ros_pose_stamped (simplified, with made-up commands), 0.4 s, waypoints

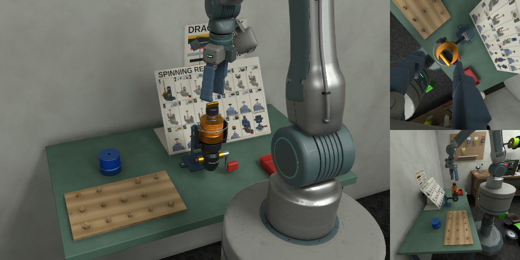R 441 153 317, 0 0 -100, 85 -53 0, 61. Base. Camera -631 266 836, 85 -4 -52, -3 -100 2
pose: {position: {x: 0.4409, y: 0.1528, z: 0.3175}, orientation: {x: -0.873, y: -0.487, z: -0.003, w: 0.000}}
gripper: {position: 0.0610}
base: {forward: 0.0000, left: 0.0000, turn_left: 0.000}

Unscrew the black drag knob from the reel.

pose: {position: {x: 0.4369, y: 0.1471, z: 0.2872}, orientation: {x: -0.944, y: -0.329, z: -0.004, w: -0.003}}
base: {forward: 0.0002, left: -0.0002, turn_left: 0.000}
